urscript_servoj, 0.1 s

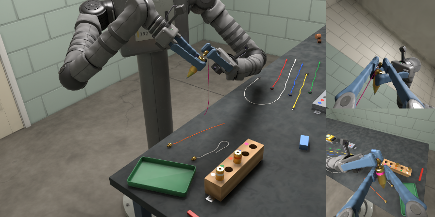R joints 68 24 -44 112 -144 101 -24, 557 27 1153, 40 63 -67, 88 -47 9, 17. L joints 27 35 -38 114 -139 -19 50, 560 56 1189, 50 -63 59, -86 -27 44, 12. Camera 1484 -338 1594, -83 21 -52, 28 96 -8
servoj([1.1820, 0.4184, -0.7651, 1.9519, -2.5126, 1.7687, -0.4193]) # right
rq_move(220) # right
servoj([0.4753, 0.6162, -0.6696, 1.9955, -2.4193, -0.3390, 0.8709]) # left
rq_move(231) # left

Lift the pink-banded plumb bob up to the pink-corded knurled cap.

servoj([1.1838, 0.4186, -0.7653, 1.9517, -2.5119, 1.7701, -0.4195]) # right
rq_move(255) # right
rq_move(255) # left
